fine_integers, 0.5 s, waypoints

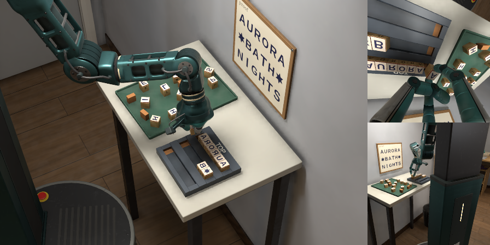R 484 -68 76, 2 28 -96, -17 95 27, 32, tips 0 30 106, 19 11 157, -19 11 158. Base. Camera 391 -1190 1357, 4 67 -74, 100 -8 -2
48356,-6796,7572,-2642,30589,4293,3203,0,2952,10647,1860,1074,15730,-1901,1098,15768,0,0,0

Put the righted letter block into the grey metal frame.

48963,-15870,6857,-6363,30950,4293,1747,0,2947,10648,694,393,15273,-718,407,15317,-5,-1,4
